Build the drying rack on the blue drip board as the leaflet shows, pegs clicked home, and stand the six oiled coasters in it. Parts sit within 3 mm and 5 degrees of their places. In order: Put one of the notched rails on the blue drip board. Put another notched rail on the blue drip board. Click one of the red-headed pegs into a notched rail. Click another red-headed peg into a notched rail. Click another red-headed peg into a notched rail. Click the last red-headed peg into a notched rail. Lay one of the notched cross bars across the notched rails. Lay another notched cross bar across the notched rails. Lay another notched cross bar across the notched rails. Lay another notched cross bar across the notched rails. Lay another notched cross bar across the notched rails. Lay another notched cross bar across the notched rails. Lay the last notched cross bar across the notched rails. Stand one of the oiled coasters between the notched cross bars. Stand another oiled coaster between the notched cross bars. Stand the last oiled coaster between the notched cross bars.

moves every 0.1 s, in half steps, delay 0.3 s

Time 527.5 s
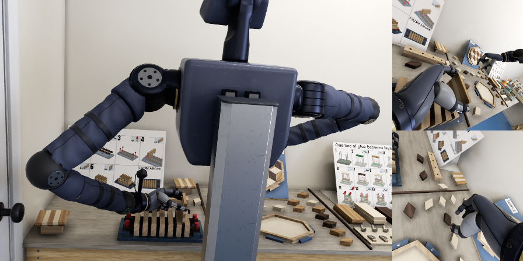C513 R563623586500600500421500562015t515526624i515568626m506543574r490540566l479539559e652537557 L502628535596525511512498401084t515502624i524404625m506403625r490457556l478458551e423576449

Lt499479501i500512502m499509500
Lt499490501i500506501m499504500
Lt500501500i499500500m500499500
Lt500502500i499498500m500498500
Lt500503500i500497500m500497500
Lt500503500i500496500m500496500
L500500500500502498500t500507499i500493499m500493500r500502502l500501502
Li500494499r500501504
L500498500500500500500r500503505l501502506
L500498500r500501506l500501503
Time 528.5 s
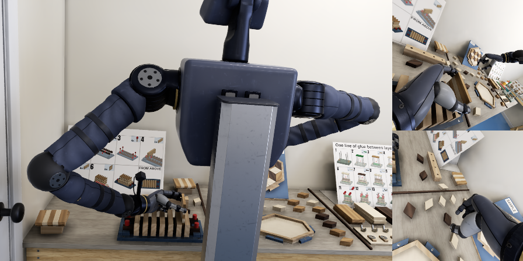C513 R563623586500600500421500562015t515526624i515568626m506543574r490540566l479539559e652537557 L502629535596524511512499401091t515506624i524400625m507400625r490457556l478458551e424577449

Lr500500504l501502504
Lr500500504l501501503
L498500500l501501503
L484490500500498502500r500500502
L468478498500496506500r500500501l500500501
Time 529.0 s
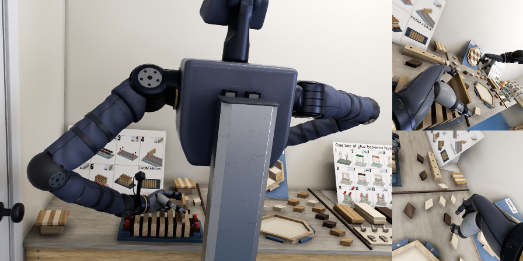C513 R563623586500600500421500562015t515526624i515568626m506543574r490540566l479539559e652537557 L502629535597524511511499401096t515512623i524394624m507394625r490460563l478460556e424577449

L458466512502490516500l500500501
L454454536504478532500
L468454566502472544500
L486460592500472550500
L500468606498474548500
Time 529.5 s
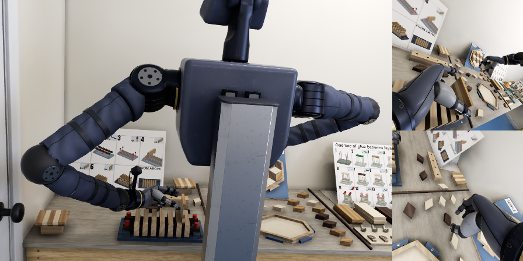C513 R563623586500600500421500562015t515526624i515568626m506543574r490540566l479539559e652537557 L496625536594530515516500401096t515512623i524394624m507394625r490460566l479461559e420571447

L508478608494480544500
L512486606490484542500
L516492602488488542500
L520496602486492540500
L524500610482496540500
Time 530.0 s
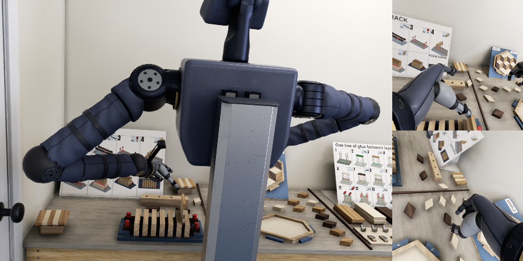C513 R563623586500600500421500562015t515526624i515568626m506543574r490540566l479539559e652537557 L491616561567566534536511407096t515512623i524394624m507394625r490460566l479461560e417578461

L528506618480498542500
L528510622480502544500
L528516622478504544500
L530526618476506544500e580476650
L528536612476510546500
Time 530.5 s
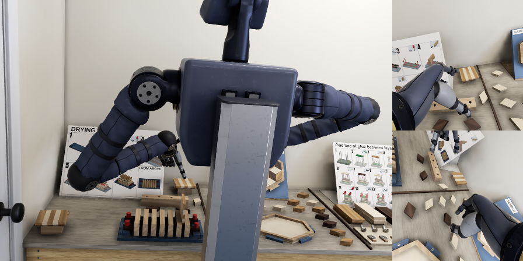C513 R563623586500600500421500562015t515526624i515568626m506543574r490540566l479539559e652537557 L496617591534590525537511408096t515512623i524394624m507394625r490460566l479461560e432597501

L522554598476510544500
L516568580478510540500
L504564546484506528500
L494552516492502516500
L492534502
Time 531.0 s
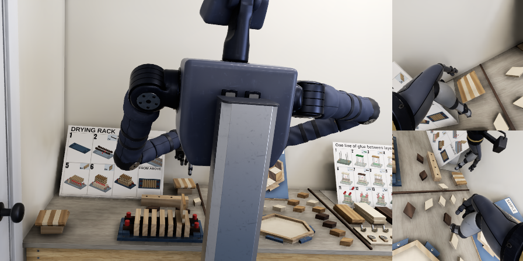C513 R563623586500600500421500562015t515526624i515568626m506543574r490540566l479539559e652537557 L502627622494600501527503404096t515512623i524394624m507394625r490460566l479461560e455591540

L494514500502502502500
hold
L500502500
hold
hold
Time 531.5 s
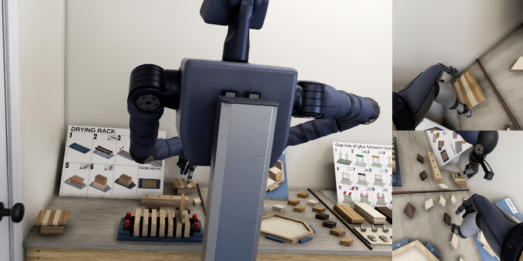C513 R563623586500600500421500562015t515526624i515568626m506543574r490540566l479539559e652537557 L501638628478597493523498403096t515512623i524394624m507394625r490460566l479461560e464588546

L496514500500496498500
L492528502
L494526500
L498516500
L496508506500498500500
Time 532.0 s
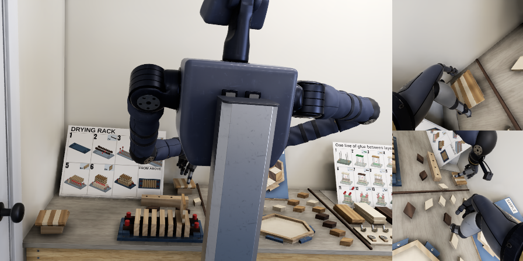C513 R563623586500600500421500562015t515526624i515568626m506543574r490540566l479539559e652537557 L501640628479597493524498403096t515512623i524394624m507394625r490460566l479461560e464588546

L496502514
L496500516500500500500
L496500514
hold
hold
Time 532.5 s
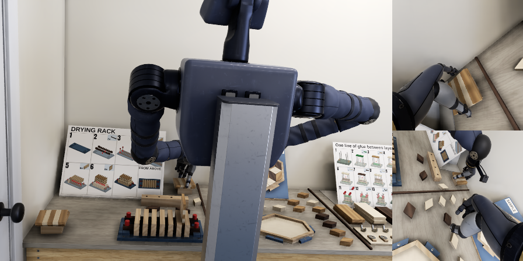C513 R563623586500600500421500562015t515526624i515568626m506543574r490540566l479539559e652537557 L500644630479598493525498403096t515512623i524394624m507394625r490460566l479461560e466588546

L508500496
L518500492
L528500496
L532500504t500496501i500504501m500504500
L522498504t500495501i500505501
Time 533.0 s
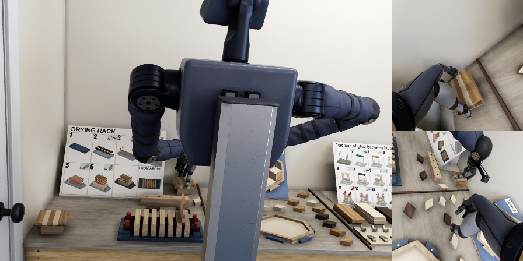C513 R563623586500600500421500562015t515526624i515568626m506543574r490540566l479539559e652537557 L500644631479597492525498403096t515512623i524394624m507394625r490460566l479461560e467587547

L510498502i500506501m500505500
Lt499493500i500506500m500505500
Li500505500m500505500
Lt500494500i500505500m500505500
Lt500499500i500500501m500505500
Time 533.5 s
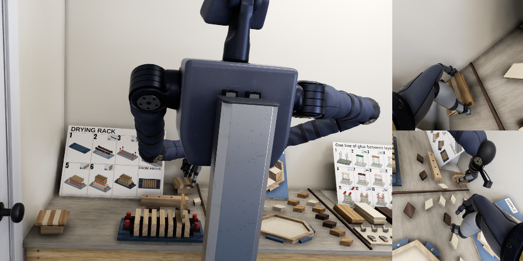C513 R563623586500600500421500562015t515526624i515568626m506543574r490540566l479539559e652537557 L506644632479597492525498403094t516507624i524399625m506398625r490460566l479461560e471587548

Lt500496501i500502501m500501500
Lt500489501i500506501m500503500r500500499l500500499
Lt500480501i499509500m500506500r500500497l500500497
L500498498500500498500t501476501i499511501m500509500l501500497
L500482488502500492500m500510500r500500497e476504494
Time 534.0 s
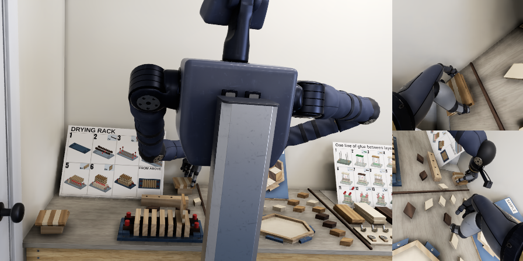C513 R563623586500600500421500562015t515526624i515568626m506543574r490540566l479539559e652537557 L506644632479597493525498403087t515505624i524402626m506403625r490460566l479461560e472587548

L498466474504502484500i499512501m500511500r500500497l501499497
L492458452506502470500
L486458428508502454500r500500497
L480460412510504444500r500500497l500500498
L478462404510506438500e396530384
